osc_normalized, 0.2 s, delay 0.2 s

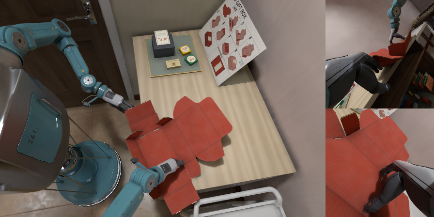R 563 -126 835, 3 1 -100, 91 42 3, 96, tips 15 -12 122, 21 104 125, 4 107 125. L 387 156 861, 48 -25 -84, -74 40 -55, 47, tips 15 -16 124, 21 -78 126, 4 -78 125. Base. Camera 527 -261 1704, 4 45 -89, 100 -7 1

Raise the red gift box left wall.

[0.000, 0.000, 0.000, 0.000, 0.000, 0.000, -0.82, 0.000, 0.000, 0.000, 0.000, 0.000, 0.000, 0.000, 0.000, 0.000, 0.079, -0.097, 0.126, 0.076, 0.094, -0.118, 0.02, 0.000, 0.000, 0.000, 0.000, 0.000, 0.000, 0.000, 0.000, 0.000, 0.000, 0.000, 0.000]
